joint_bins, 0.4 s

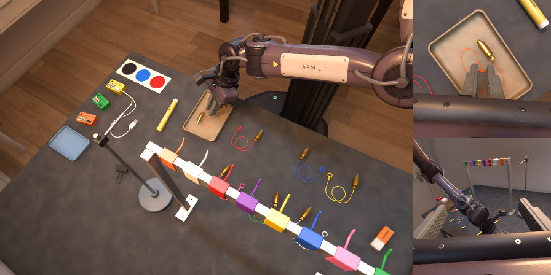R joints -17 95 -41 134 14 39 -131, 285 -106 386, 19 98 -7, 97 -20 -11, 110. L joints 6 36 -65 97 3 -59 -111, 362 110 38, 39 2 -92, 3 -100 0, 12. Torso joints 932. Camera 462 542 721, -7 -45 -89, -94 34 -10

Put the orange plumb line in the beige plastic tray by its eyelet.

128 128 128 128 128 128 128 255 130 125 117 123 140 130 126 1 128
